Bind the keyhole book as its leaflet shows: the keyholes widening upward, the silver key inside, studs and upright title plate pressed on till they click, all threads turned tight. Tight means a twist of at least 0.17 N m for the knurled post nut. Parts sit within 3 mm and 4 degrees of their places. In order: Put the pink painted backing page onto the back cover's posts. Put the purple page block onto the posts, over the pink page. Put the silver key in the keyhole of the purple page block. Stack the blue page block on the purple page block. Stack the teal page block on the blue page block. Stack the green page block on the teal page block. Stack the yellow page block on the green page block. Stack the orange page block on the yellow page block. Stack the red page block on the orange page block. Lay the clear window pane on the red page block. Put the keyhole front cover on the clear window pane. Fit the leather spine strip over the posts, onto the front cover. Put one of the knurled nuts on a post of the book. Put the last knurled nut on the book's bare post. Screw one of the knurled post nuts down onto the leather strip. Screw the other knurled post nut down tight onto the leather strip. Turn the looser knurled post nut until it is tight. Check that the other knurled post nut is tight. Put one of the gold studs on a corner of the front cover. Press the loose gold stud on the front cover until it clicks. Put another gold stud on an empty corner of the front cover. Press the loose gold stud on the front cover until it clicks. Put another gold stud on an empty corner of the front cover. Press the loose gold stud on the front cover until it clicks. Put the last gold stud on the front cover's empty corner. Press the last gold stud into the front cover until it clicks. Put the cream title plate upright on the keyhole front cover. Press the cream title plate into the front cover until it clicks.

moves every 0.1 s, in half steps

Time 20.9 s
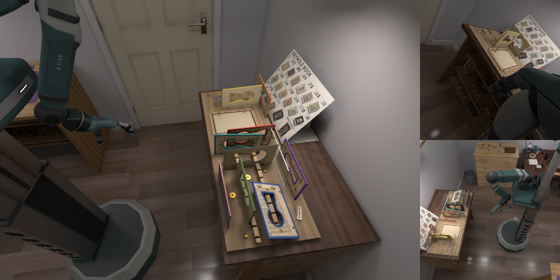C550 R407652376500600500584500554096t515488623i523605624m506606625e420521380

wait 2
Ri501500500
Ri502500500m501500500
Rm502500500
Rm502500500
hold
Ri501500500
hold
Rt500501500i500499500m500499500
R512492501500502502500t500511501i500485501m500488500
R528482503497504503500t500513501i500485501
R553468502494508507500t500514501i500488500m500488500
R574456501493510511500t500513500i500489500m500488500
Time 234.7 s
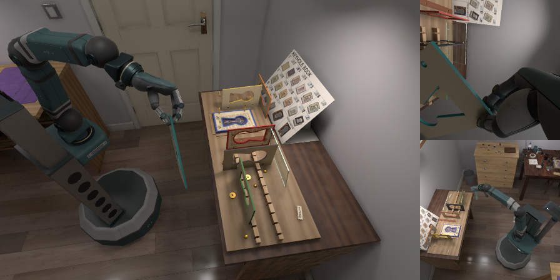C550 R472599347529563428593500537000t515539624i524553625m506553625e353582408

hold
hold
R505506522501500494500
R507512547506498485500
R509516574507496477500
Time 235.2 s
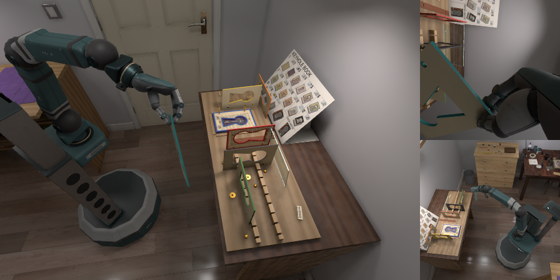C550 R473600351532563429593495537000t515539624i524553625m506553625e350582409

R511522593511494472500
R510526603516492469500
R508526607518490467500
R503526608518490467500
R500528605520488470500
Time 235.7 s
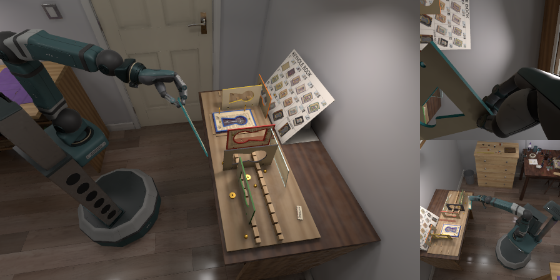C550 R475607377555560441584464541000t515539624i524553625m506553626e337580414

R496528602521486470500
R493526599523486471500
R487526598523484473500
R486526593523484475500
R492530584523484473500
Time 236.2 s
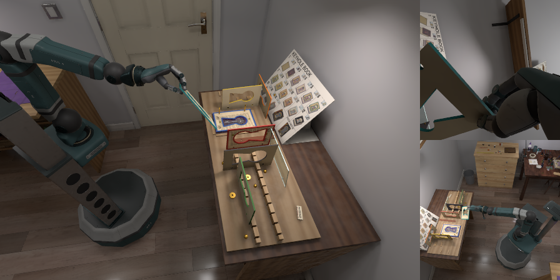C550 R473614403575553461565436540000t514539624i524553625m506554626e330580415

R506538571523486473500
R527550552521488470500
R546556533521492470500t504519493m499489494
R558562524520492468500
R561564519518492467500
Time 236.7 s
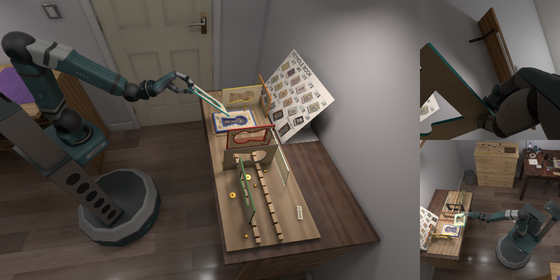C550 R482626416591536478541414530000t514539624i524552625m506554626e349581415

R564566517518492467500
R564566517518490467500
R563566519519490465500
R563566519519488465500
R563564519518488467500
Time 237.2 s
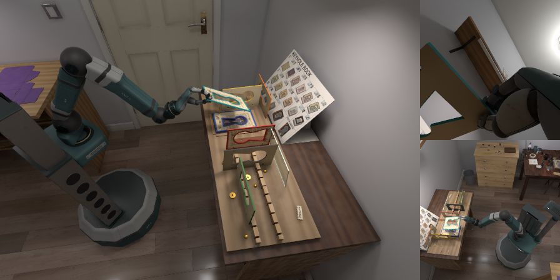C550 R499642421599510490512402517000t514539624i524552625m506554626e386597416

R561564519516488469500
R552566516513488472500
R538564513511490478500
R519556507m499487493
R506546501501498496500
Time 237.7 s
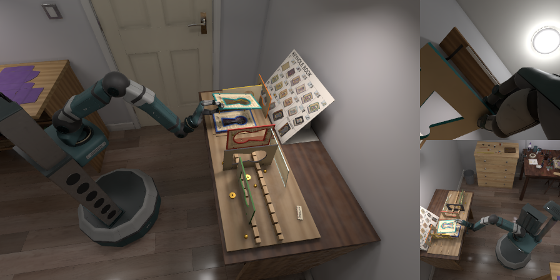C550 R511658425600490500490401506000t514539624i524552625m506554626e408621418

R500526500500500498500
hold
R500500500
hold
hold
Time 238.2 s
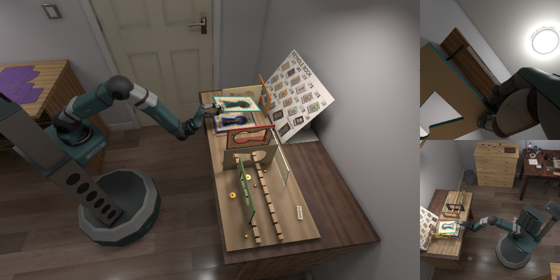C550 R511662425599489500489401506000t514539624i524552625m506554626e410624418

hold
R499498498
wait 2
R500500498
Rt505519493
hold
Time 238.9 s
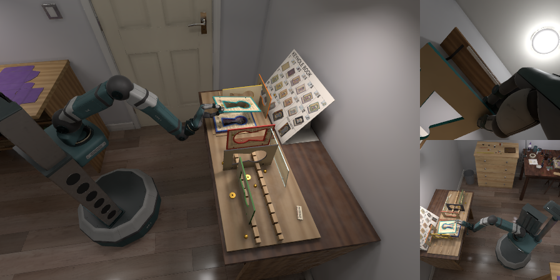C550 R511662425599489500490401506000t514539624i524552625m506554626e410624418

R500508498500500502500
R503526497499502504500
R503540495497502505500
R501546496
R499548498
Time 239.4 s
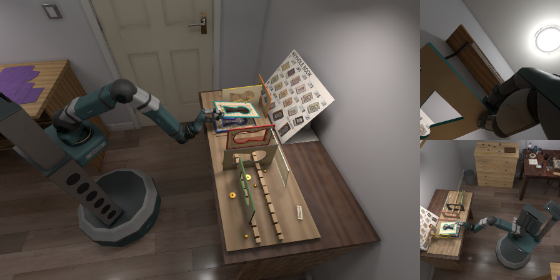C550 R512671425600493498493401507000t515539624i524552625m506554626e412628418

R500550500500500500500
R500548500
R500544500
R500532500
R500516500
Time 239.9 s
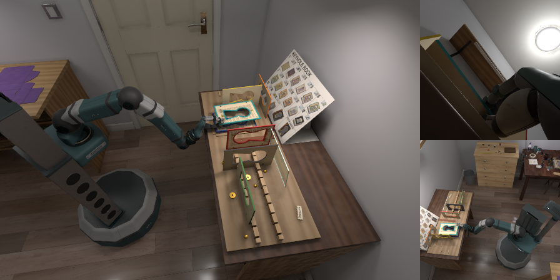C550 R512681425600492498493401507000t516538624i524553625m506552625e416637418

hold
hold
hold
R492498498
R486500497
R490502498
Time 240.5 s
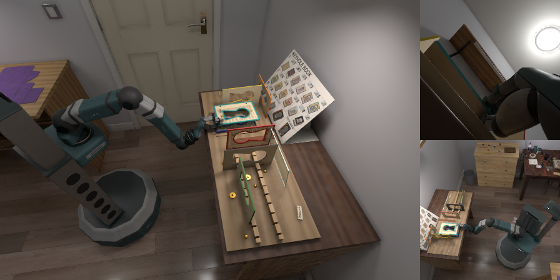C550 R510682424600493498493401507000t516538624i524553625m506552625e416637418

R498506500
R500508502
R500510502
hold
R500502500
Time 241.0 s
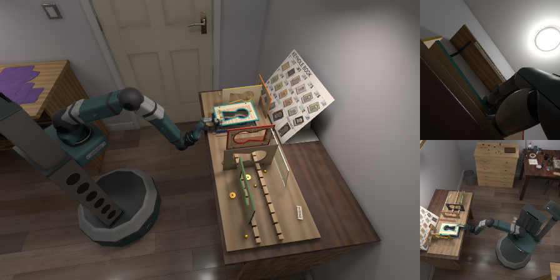C550 R510684424600493498493401507000t516538625i524553625m506552625e416638418

Rt502520492i497490496m499491495
hold
hold
R498500500
R496500501
R494498501
